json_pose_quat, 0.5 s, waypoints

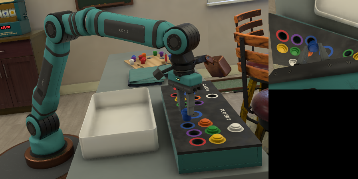R 648 -650 866, 0 1 -100, -35 94 1, 33. Base. Camera 393 -1473 1238, 11 94 -32, 98 -16 -12
{"arm": {"position": [0.648, -0.650, 0.866], "rotation": [0.001, 0.175, -0.984, -0.003], "gripper": 0.033}, "base": [0.000, 0.000, 0.000]}

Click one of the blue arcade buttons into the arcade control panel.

{"arm": {"position": [0.646, -0.661, 0.856], "rotation": [0.002, 0.176, -0.984, 0.000], "gripper": 0.000}}
